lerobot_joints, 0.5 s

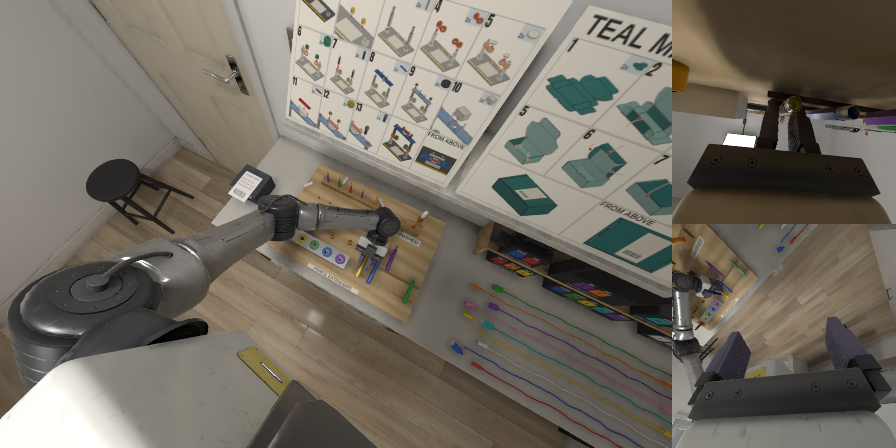R joints 115 73 -72 130 -55 115 -90, 300 -330 596, 0 0 -100, -39 -92 0, 94. L joints 42 13 -73 65 84 -99 57, 382 49 43, -70 -10 -70, 14 -99 0, 15. Torso joints 549. Base. Head 37 69. Camera 205 34 812, 29 22 -93, 60 -80 0
{"right_j1.pos": 114.6, "right_j2.pos": 72.7, "right_j3.pos": -71.8, "right_j4.pos": 130.1, "right_j5.pos": -54.9, "right_j6.pos": 115.4, "right_j7.pos": -90.2, "right_grip.pos": 100, "left_j1.pos": 41.8, "left_j2.pos": 13.2, "left_j3.pos": -73.0, "left_j4.pos": 65.1, "left_j5.pos": 83.6, "left_j6.pos": -98.9, "left_j7.pos": 56.8, "left_grip.pos": 16, "t1.pos": 549.0, "forward.pos": 0.0, "left.pos": 0.0, "turn_left.pos": 0.0, "pan.pos": 37.0, "tilt.pos": 68.8}

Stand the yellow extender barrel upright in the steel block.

{"right_j1.pos": 114.5, "right_j2.pos": 72.7, "right_j3.pos": -71.8, "right_j4.pos": 130.2, "right_j5.pos": -55.0, "right_j6.pos": 115.3, "right_j7.pos": -90.2, "right_grip.pos": 100, "left_j1.pos": 42.3, "left_j2.pos": 14.1, "left_j3.pos": -73.4, "left_j4.pos": 67.2, "left_j5.pos": 84.4, "left_j6.pos": -99.1, "left_j7.pos": 58.3, "left_grip.pos": 0, "t1.pos": 549.4, "forward.pos": 0.0, "left.pos": -0.2, "turn_left.pos": 0.0, "pan.pos": 36.9, "tilt.pos": 68.8}
